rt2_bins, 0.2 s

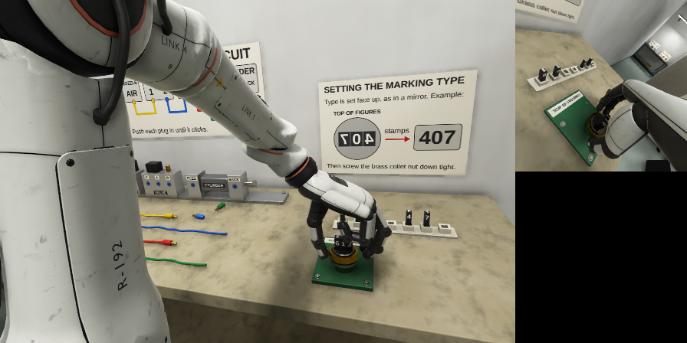R 509 -209 936, -1 -1 -100, 14 -99 0, 66, tips 21 23 176, 34 110 178, 9 110 178, -14 57 94, -31 56 85. Base. Camera -80 -171 1331, 92 20 -33, 18 -98 -11

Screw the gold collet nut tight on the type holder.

0 128 128 128 127 128 189 133 128 128 128 128 128 128 128 128 128 128 128 128 128 128 128 128 128 128
